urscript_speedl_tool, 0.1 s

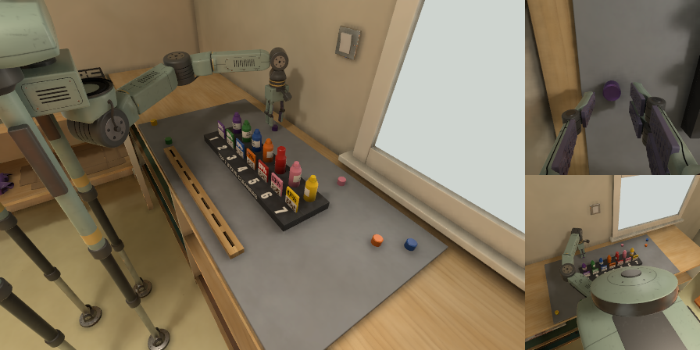R 65 541 1028, 0 100 0, -84 0 -54, 46. Base. Camera 606, 1 64 77, 100 -2 0

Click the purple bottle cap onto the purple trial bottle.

speedl(in_tool([0.000, -0.010, 0.092, 0.00, 0.00, 0.00]), a=5)
rq_move(158)
set_base([0.000, 0.000, 0.00])
